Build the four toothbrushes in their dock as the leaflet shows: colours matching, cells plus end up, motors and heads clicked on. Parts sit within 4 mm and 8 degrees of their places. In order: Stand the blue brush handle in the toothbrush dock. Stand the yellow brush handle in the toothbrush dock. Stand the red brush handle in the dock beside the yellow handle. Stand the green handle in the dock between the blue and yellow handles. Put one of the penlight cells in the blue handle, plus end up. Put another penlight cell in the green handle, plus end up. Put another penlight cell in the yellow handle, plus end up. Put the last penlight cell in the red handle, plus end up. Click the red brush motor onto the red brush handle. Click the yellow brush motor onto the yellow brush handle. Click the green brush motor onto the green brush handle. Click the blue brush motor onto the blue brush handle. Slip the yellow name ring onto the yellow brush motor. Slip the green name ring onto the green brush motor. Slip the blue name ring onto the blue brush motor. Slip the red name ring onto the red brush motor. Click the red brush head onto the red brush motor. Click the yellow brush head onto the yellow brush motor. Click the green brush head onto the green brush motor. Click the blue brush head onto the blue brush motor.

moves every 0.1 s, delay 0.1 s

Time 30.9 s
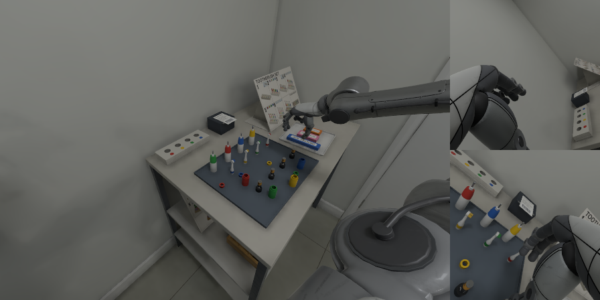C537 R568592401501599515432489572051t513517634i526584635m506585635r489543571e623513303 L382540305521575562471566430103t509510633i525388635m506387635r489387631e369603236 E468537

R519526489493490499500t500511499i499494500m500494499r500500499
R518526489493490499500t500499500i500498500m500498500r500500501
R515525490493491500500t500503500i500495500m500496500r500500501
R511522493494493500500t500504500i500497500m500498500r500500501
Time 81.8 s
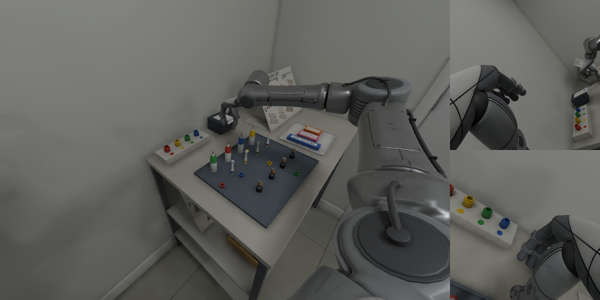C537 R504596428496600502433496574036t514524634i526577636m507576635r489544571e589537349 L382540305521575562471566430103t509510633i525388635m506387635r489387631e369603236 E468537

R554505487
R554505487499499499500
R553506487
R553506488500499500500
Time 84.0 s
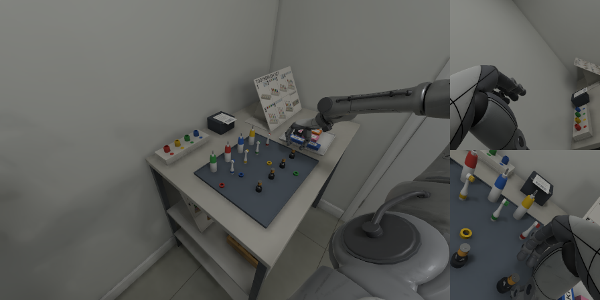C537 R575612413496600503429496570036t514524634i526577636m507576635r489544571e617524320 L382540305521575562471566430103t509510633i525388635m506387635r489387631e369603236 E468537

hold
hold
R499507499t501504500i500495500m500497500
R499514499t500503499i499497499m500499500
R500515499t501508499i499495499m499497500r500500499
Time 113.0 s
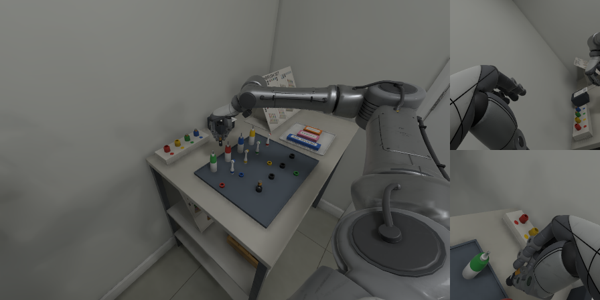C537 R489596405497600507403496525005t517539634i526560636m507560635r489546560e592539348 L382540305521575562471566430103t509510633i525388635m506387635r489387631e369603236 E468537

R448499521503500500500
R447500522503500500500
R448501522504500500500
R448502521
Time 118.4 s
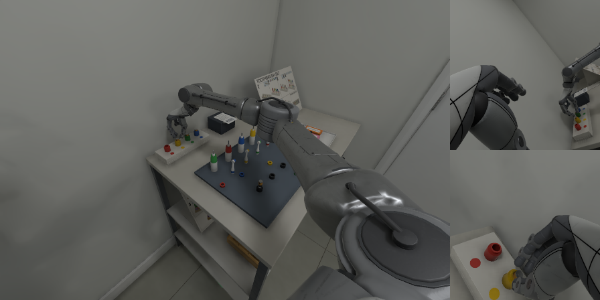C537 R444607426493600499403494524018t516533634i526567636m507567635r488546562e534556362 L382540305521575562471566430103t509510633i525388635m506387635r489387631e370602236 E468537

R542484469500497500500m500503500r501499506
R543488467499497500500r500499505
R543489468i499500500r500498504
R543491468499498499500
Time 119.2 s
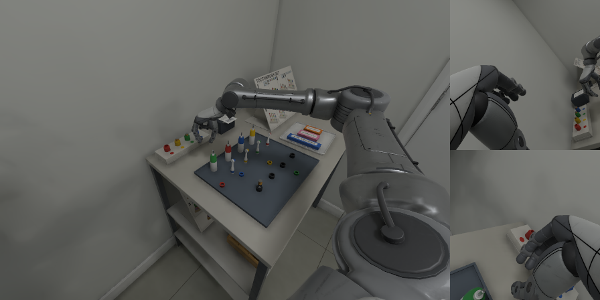C537 R479597400494600500402494518027t515529634i525572636m507572635r489543571e581544354 L382540305521575562471566430103t509510633i525388635m506387635r489387631e369602236 E468537

R544494467499498499500
R544494467499497499500
R544495467e535476470
R544496467499498499500
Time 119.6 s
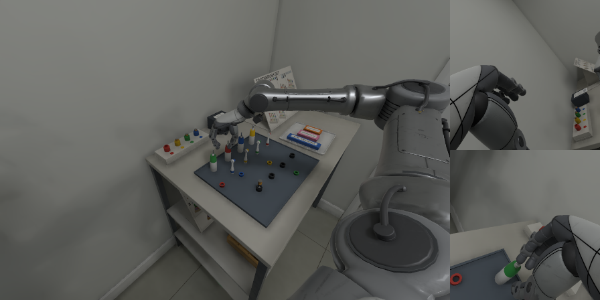C537 R500595385494600500401494515027t515529634i525572636m507572635r489543571e603534339 L382540305521575562471566430103t509510633i525388635m506387635r489387631e369602236 E468537

R544497467499497499500
R544498467
R543500468499498500500
R540503471499497499500
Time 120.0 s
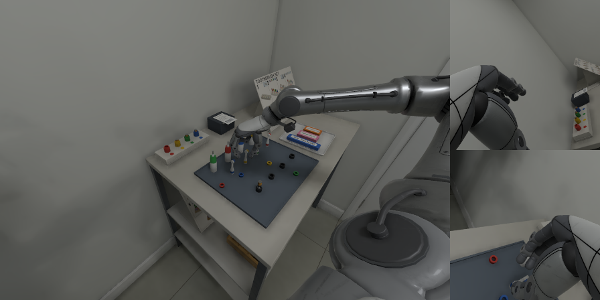C537 R519595371494600500401494512027t515529634i525572636m507572635r489543571e616522322 L382541305521575562471566430103t509510633i525388635m506387635r489387631e369603236 E468537

R534507475499497499500
R522514483
R512522490499499499500
R505529496
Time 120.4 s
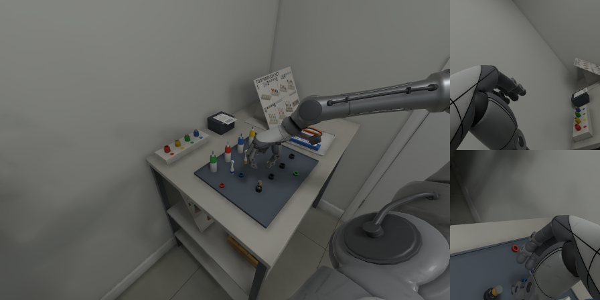C537 R529600364495600500401495509027t515529634i525572636m507572635r489543571e619516314 L382541305521575562471566430103t509510633i525388635m506387635r489387631e369603237 E468537

R501531499
R500523499
R500513498
R500505498
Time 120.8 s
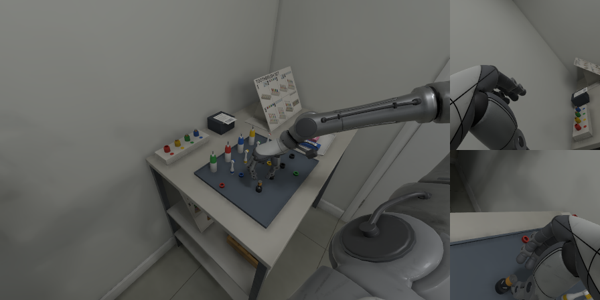C537 R529612364496600499400496509027t515529634i525572636m507572635r489543571e618521318 L382541305521575562471566430103t509510633i525388635m506387635r489387631e369603236 E468537

hold
R500499499
hold
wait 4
R499506500
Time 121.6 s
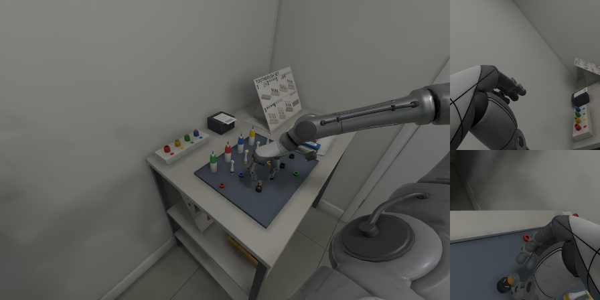C537 R529612364496600499400496509027t515529634i525572636m507572635r489543571e618521318 L382541305521575562471566430103t509510633i525388635m506387635r489387631e369603236 E468537

R499513500
R500515499
R501512498
R500507498
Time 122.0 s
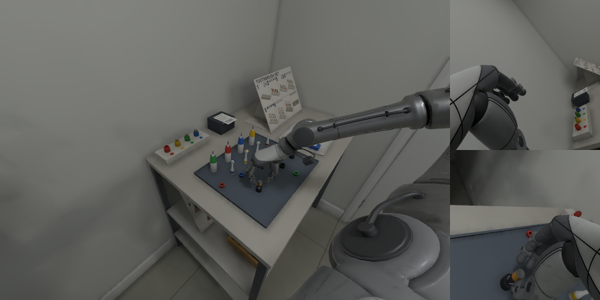C537 R529618364496600499400496509027t515529634i525572636m507572635r489543571e617523320 L382541305521575562471566430103t509510633i525388635m506387635r489387631e369603236 E468537

hold
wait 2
Rt501504500i500495500m500497500
R500500499t501505500i500494500m500495500
Rt501505500i500494500
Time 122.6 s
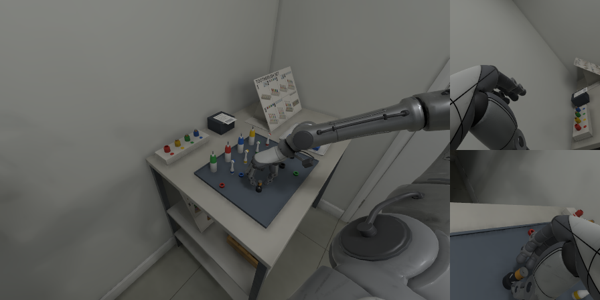C537 R529619364496600499400496509023t515531634i525570636m507570635r489543571e617524321 L382541305521575562471566430103t509510633i525388635m506387635r489387631e369603236 E468537

Rt501504500i500494499m500495500
Rt501504500i500494499m500495500
Rt501504500i500494500m500495500
Rt501504500m500495500
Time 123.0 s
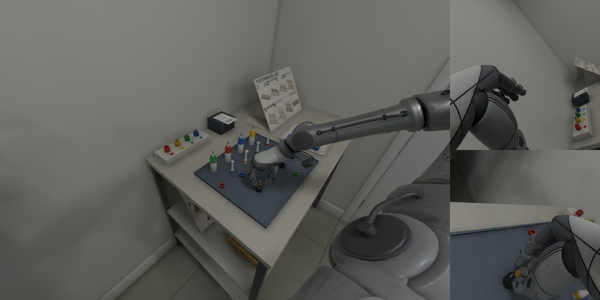C537 R529619364496600499400496509011t516536634i525562635m507564635r489543571e617525321 L382541305521575562471566430103t509510633i525388635m506387635r489387631e369603236 E468537

R500498499t500499500i500501500m500495500
R500495499t500501500i500498500m500499500
R500491499t501506498i499496499m499499499r500500499
R500486498t501511497i499494498m499498498r500500497
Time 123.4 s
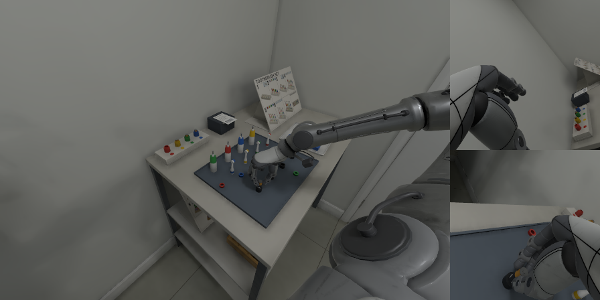C537 R529618364496600499400496509009t516536635i526561636m507561636r489543571e617524320 L382541305521575562471566430103t509510633i525388635m506387635r489387631e369603236 E468537

R500482498t501509497i499496498
R500472499t501508498i499495498r500500497
R500462499t500508498r500500497
R500455499t500508498i499494498r500500497
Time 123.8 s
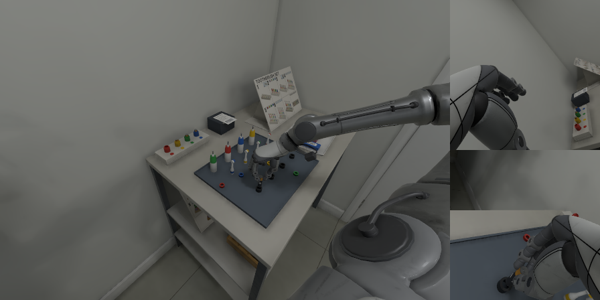C537 R529611364496600500400496509006t517538634i526561636m506560635r489543568e618520317 L382541305521575562471566430103t509510633i525388635m506387635r489387631e369603236 E468537

R499453499t500509497m500497499r500500497
R498461500t500510497i499493498r500501497
R494471502t500511497r500501497
R482482508499500499500t500510497m500496498r500501497
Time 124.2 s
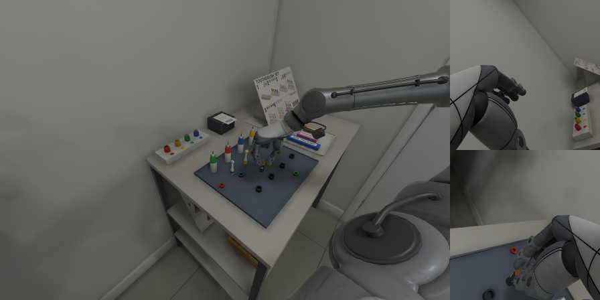C537 R529593364496600500400496509006t517539634i526560636m506560635r489544565e619514312 L382541305521575562471566430103t509510633i525388635m506387635r489387631e369603237 E468537

R469490515499500498500t500510497i498493497
R458496522500500498500t500510497r500501498
R452498525500500498500t500510496e472534550
R450500525500500498500t500510497r500502499
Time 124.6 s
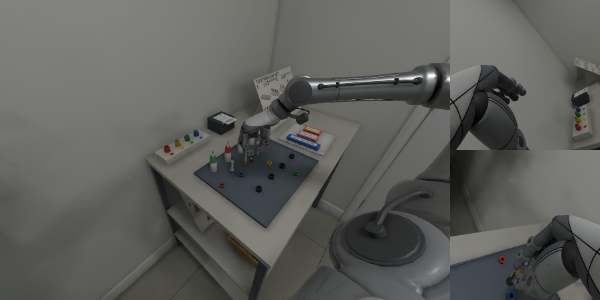C537 R515588372499600498400499509005t517539634i526560635m507560635r489545561e611526329 L382541305521575562471566430103t509510633i525388635m506387635r489387631e369603237 E468537

R449500524501500498500t500510497
R449502524501500498500t500510497m500497499
R449502525t500510497
R449503525502500499500t500510497
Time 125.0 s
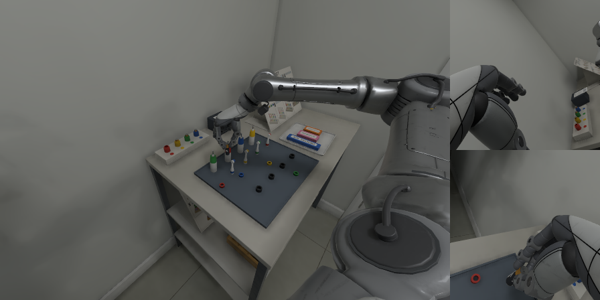C537 R493588383502600497400502508005t517539634i526560635m507560635r489547560e593538347 L382540305521575562471566430103t509510633i525388635m506387635r489387631e369603236 E468537

R449504525502500498500t500510497e447516530
R449504525t500510497e443512527
R450505525501500499500t500510497
R450506525501500499500t500510497
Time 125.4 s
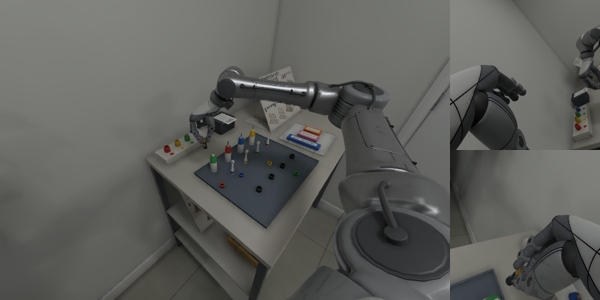C537 R472590394505600497400505508005t517539634i526560635m507560635r489547560e571544358 L382541305521575562471566430103t509510633i525388635m506387635r489387631e370603236 E468537

R450506526501500498500t500510497
R450507525502500498500t500510497
R450508525502500498500t499510497
R451510525t499510497
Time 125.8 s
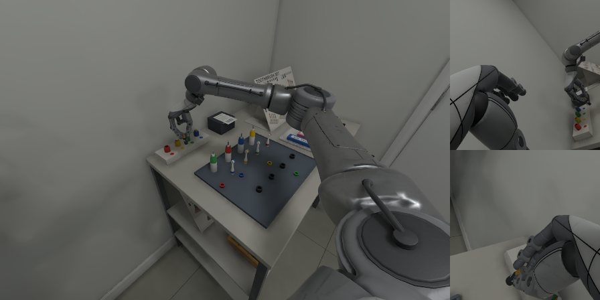C537 R451594405508600497401508508005t517539634i526560635m507560635r489547560e543548362 L382541305521575562471566430103t509510633i525388635m506387635r489387631e370603236 E468537

R452512525502500499500t499510497
R459515521502500498500t499510497
R469517515502500498500t499510497
R484516508t499510497
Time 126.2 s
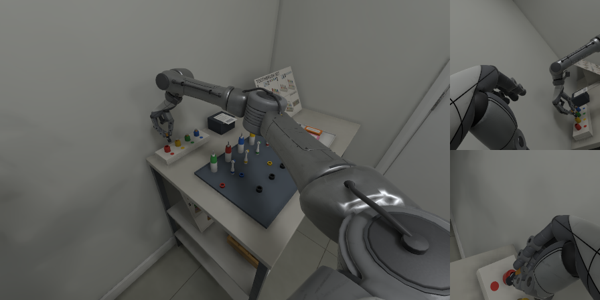C537 R433599414510599496401511508005t517539634i526560635m507560635r489547560e520549360 L382541305521575562471566430103t509510633i525388635m506387635r489387631e370603236 E468537

R496513503t499510497
R502507501t499510497
Rt499510497
Rt499510497
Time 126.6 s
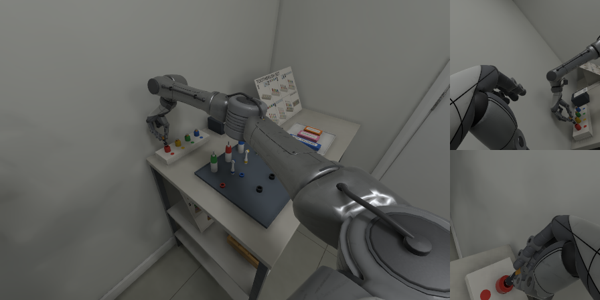C537 R429604417511599498401511508005t517539634i526560635m507560635r489547560e511551357 L382541305521575562471566430103t509510633i525388635m506387635r489387631e370603236 E468537

Rt499510497
Rt499510497
Rt499510497
R503499498t499510497
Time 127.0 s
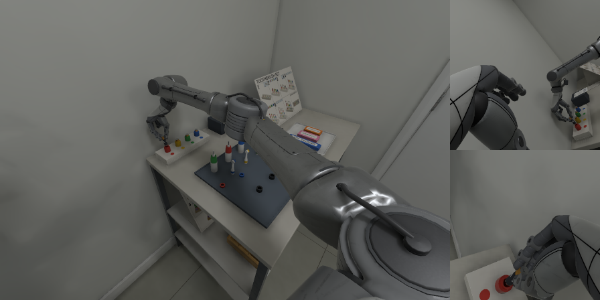C537 R429604417511599498401511508005t517539634i526560635m507560635r489547560e511552357 L382541305521575562471566430103t509510633i525388635m506387635r489387631e370603236 E468537

Rt499510497
R503499498t499510497i498493498
Rt499510497
Rt499510497
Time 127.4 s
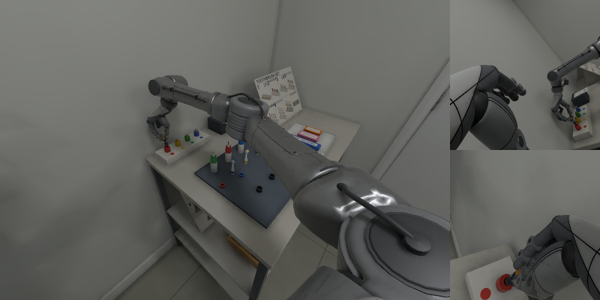C537 R429604417511599498401511508005t517539634i526560636m507560635r489547560e512552358 L382541305521575562471566430103t509510633i525388635m506387635r489387631e370603236 E468537

Rt499510497i498492497
Rt499510497
R502500498500500502500t498510497
R502502499t498510497
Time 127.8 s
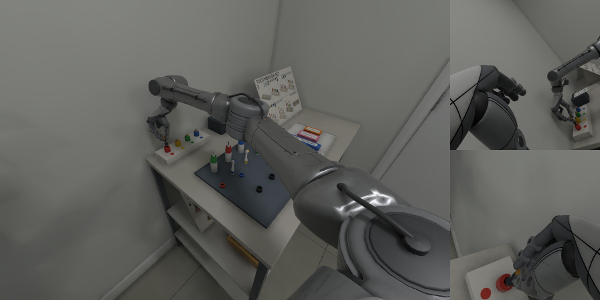C537 R429605417510599498401510508005t517539634i526560636m507560635r489547560e513552358 L382541305521575562471566430103t509510633i525388635m506387635r489387631e370603236 E468537

R503503499t498510497e496500499
R502503498500500502500t498510497
R502502498500500503500t498510497
R504502499500500505500t498510497
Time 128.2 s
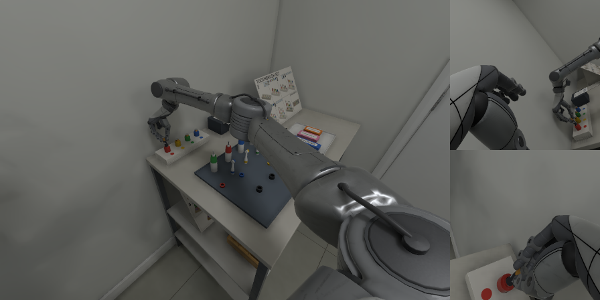C537 R429606417507600498401508508005t517538634i526560636m507560635r489547560e515553359 L382541305521575562471566430103t509510633i525388635m506387635r489387631e370603236 E468537

R505503498500500508500t498510497
R506504498501501509500t498510497
R506504499501500509500t498510497
R505504499500500507500t498510497
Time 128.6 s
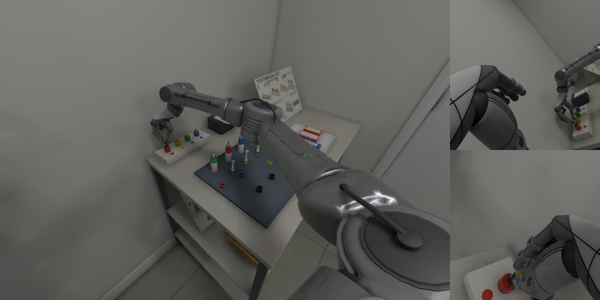C537 R430608417496600499400496508005t517538634i526560636m507560635r489547560e524557360 L382540305521575562471566430103t509510633i525388635m506387635r489387631e370603236 E468537

R503505498t498510497
R501504498t498510497
R501505498t498510497
R501505499t498510497
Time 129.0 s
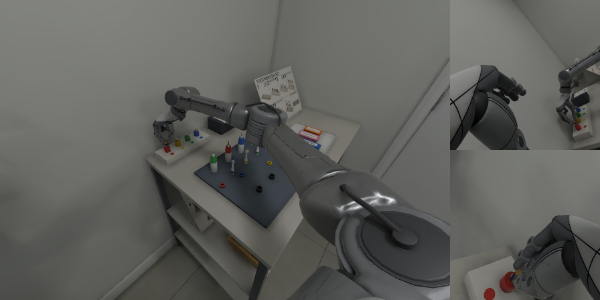C537 R431611417493600499401493508005t517538634i526560636m507560635r489547560e526559360 L382541305521575562471566430103t509510633i525388635m506387635r489387631e370603236 E468537

R501504499t498510497
R501504499t498510497
R501504498t498510497
R501504498t498510497m500498499
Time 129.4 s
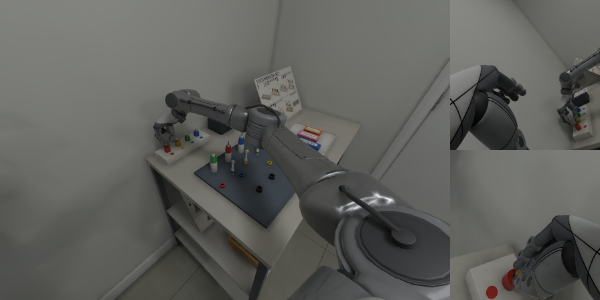C537 R431613417493600499401493508005t517538634i526560636m507560635r489547560e526560360 L382541305521575562471566430103t509510633i525388635m506387635r489387631e370603236 E468537

Rt497510497
R501500499t497510497
Rt497510497
Rt497510497
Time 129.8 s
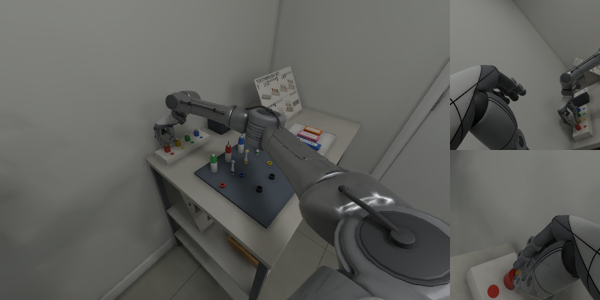C537 R431614417493600499401493508005t517538634i526560636m507560635r489547560e526561360 L382541305521575562471566430103t509510633i525388635m506387635r489387631e370603236 E468537

Rt497510497
Rt497510497
Rt497510497
R500499499t497510497
Rt497510497
Rt497510497
Rt497510497
Rt497510497
Rt498505499i499497499m500499500
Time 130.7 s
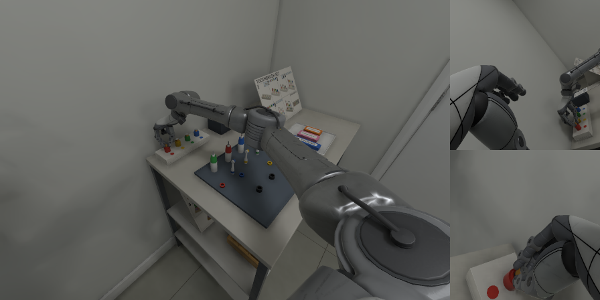C537 R430614417493600499401493508005t517538634i526560636m507560635r489547560e525561360 L382541305521575562471566430103t509510633i525388635m506387635r489387631e370603236 E468537

R501498498t500499500i500501500m500501500
R501497498
R501497499
R501493499t500499500i500501500m500501500
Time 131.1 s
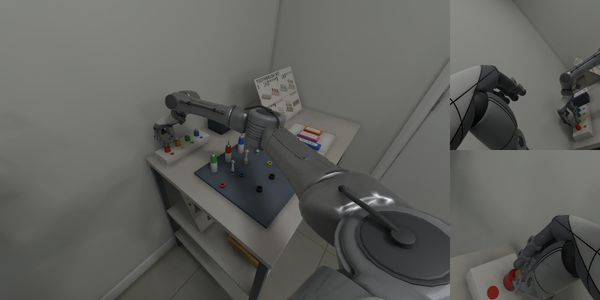C537 R430613417493600499401493508009t516537634i526561636m507561635r489547560e526561360 L382541305521575562471566430103t509510633i525388635m506387635r489387631e370603236 E468537

R502488498t500499500m500502500
R511482497500501500500t499495500i500506500m500507500r500499501
R524477496500501499500t499492499i500510499m500509500r500498505
R538475495500501499500t498490499i500512499m500511500r500499506e538486505
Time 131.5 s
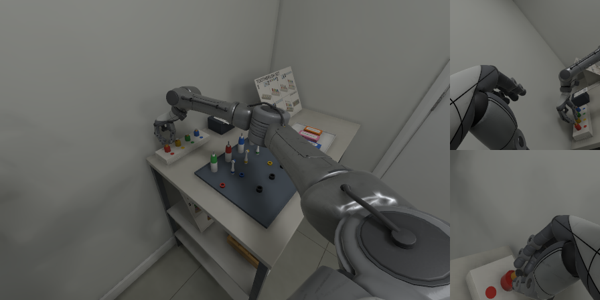C537 R433608416494600499401494509015t516534634i526564636m507565635r489546561e528559361 L382541305521575562471566430103t509510633i525388635m506387635r489387631e370603236 E468537

R547477493500502499500t498489500i500512500m500511501r500499506e548486503
R552481492t499493500m500508500r500499506e552489499
R554484492499501499500e550490496
R554485493499501499500r500499503
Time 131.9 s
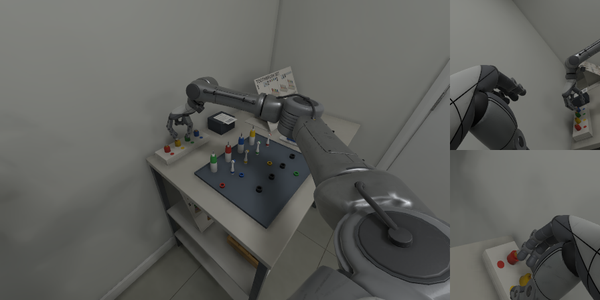C537 R453600414495600500401495511039t514523634i526578636m507578635r489544569e549554362 L382541305521575562471566430103t509510633i525388635m506387635r489387631e370603236 E468537

R554488493499502499500
R554489492
R555490492499501499500
R555492492499501498500
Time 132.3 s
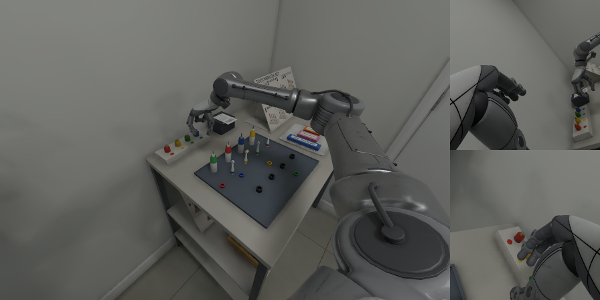C537 R478594410496600501401495514040t514522634i526578636m507579635r489543571e576548356 L382541305521575562471566430103t509510633i525388635m506387635r489387631e370603236 E468537

R554495492499502498500
R547501493e532490484
R537508494500501499500e524494487
R524512496500501499500e513497492
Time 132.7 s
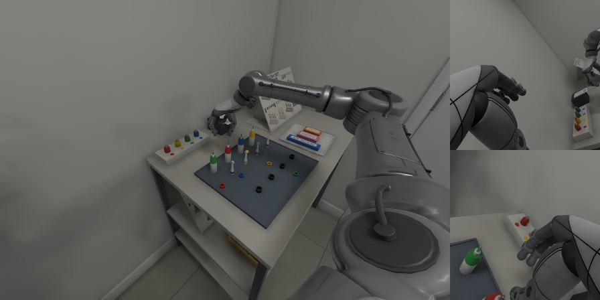C537 R497595408497600501401497516040t514522634i526578636m507579635r489543571e591545349 L382542305521575563471566430103t509510633i525388635m506387635r489387631e370604236 E468537

R511513498e503502498
R502507499e499506501
Re497504503
hold
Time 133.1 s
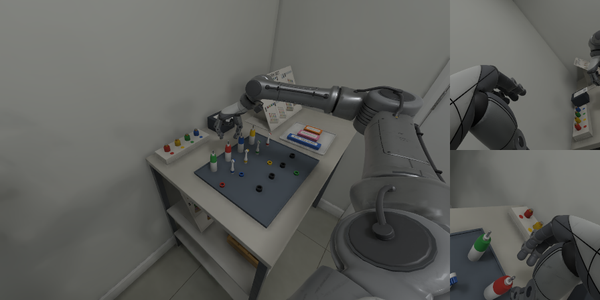C537 R501599408498600500401498516040t514522634i526578636m507579635r489543571e593545347 L382541305521575562471566430103t509510633i525388635m506387635r489387631e370603236 E468537

hold
R500500499
hold
hold
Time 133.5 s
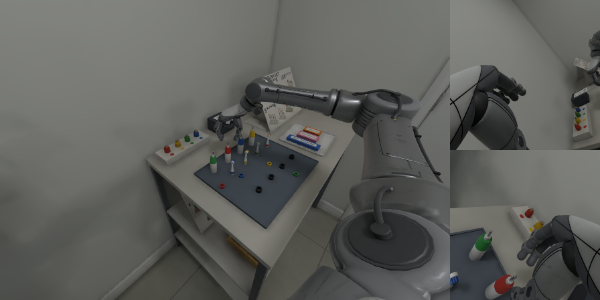C537 R500599408498600501401498517040t514522634i526578636m507579635r489543571e593545348 L382541305521575562471566430103t509510633i525388635m506387635r489387631e370604236 E468537

R499499499
hold
R499499499
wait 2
R500505499
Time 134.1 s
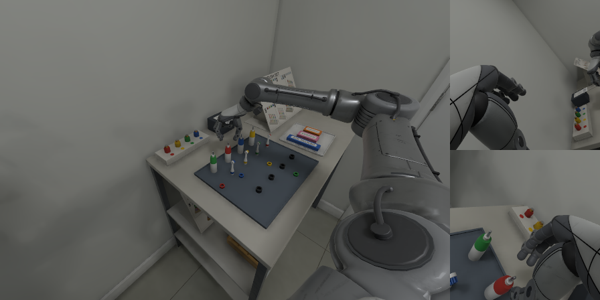C537 R500599408498600501401498517040t514522634i526578636m507579635r489543571e592545348 L382541305521575562471566430103t509510633i525388635m506387635r489387631e370604236 E468537

R500513499
R500524498
R500533498
R500534499
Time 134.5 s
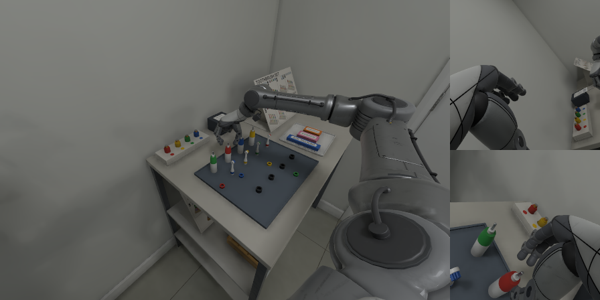C537 R500607408498600500401498516040t514522634i526578636m507579635r489543571e592548348 L382541305521575562471566430103t509510633i525388635m506387635r489387631e370604236 E468537

R500529499
R500520498
R500512499e495504503
R500504499
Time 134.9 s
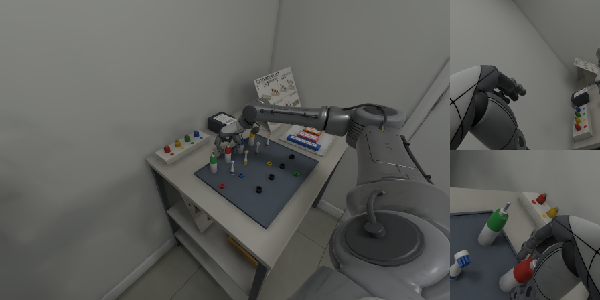C537 R500618408498600500401498516040t514522634i526578636m507579635r489543571e591554348 L382541305521575562471566430103t509510633i525388635m506387635r489387631e370603236 E468537

hold
hold
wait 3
R501498498
hold
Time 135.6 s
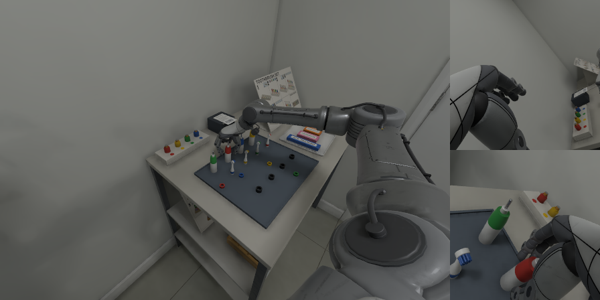C537 R500619408498600501401498516040t514522634i526578636m507579635r489543571e591553349 L382541305521575562471566430103t509510633i525388635m506387635r489387631e370603236 E468537

hold
hold
R500500499t500503501i500496500m500497501
Rt501504501i500494500m500496501
R500500498t501505500m500495500
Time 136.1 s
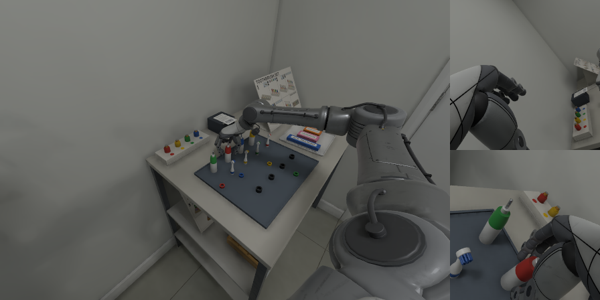C537 R500619408498600501401498516037t514523634i526576636m507577636r489543571e591553349 L382541305521575562471566430103t509510633i525388635m506387635r489387631e370603236 E468537

Rt501506500i500494500m500494500
R500499499t501505500i500494500m500494500
Rt501504500i500494500m500495500
Rt501504500i500494500m500494500
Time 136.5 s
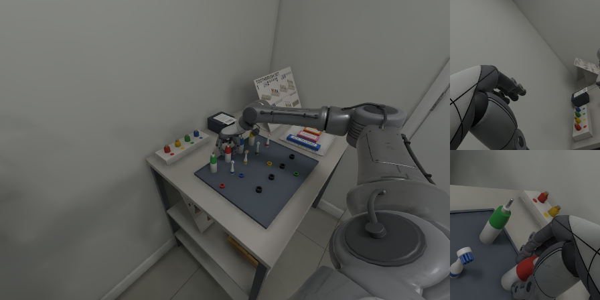C537 R500619408498600501401498516024t515529635i526569636m507570636r489543571e591553349 L382541305521575562471566430103t509510633i525388635m506387635r489387631e370603236 E468537

Rt500500499i499499500m500494500
Rt501507498i499496498m500497498
Rt502519495i498491497m500493496r500500498
R500496499t503525492i498488496m500491495r500500497
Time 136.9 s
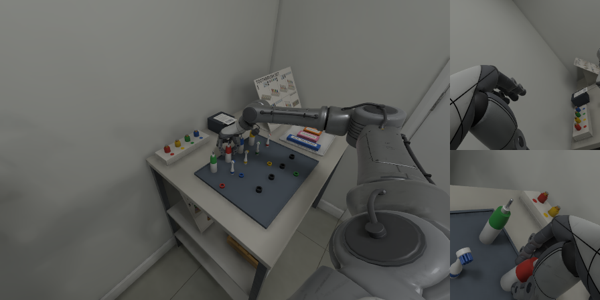C537 R500619408498600501401498516022t515529634i526567635m507567636r489543571e591553349 L382541305521575562471566430103t509510633i525388635m506387635r489387631e370603236 E468537

R500492498t502524493r500500497
R500487498t502522493i498488496r500500497
R499485499t502522493m499490496r500500497
R490481500t502522493r500500497
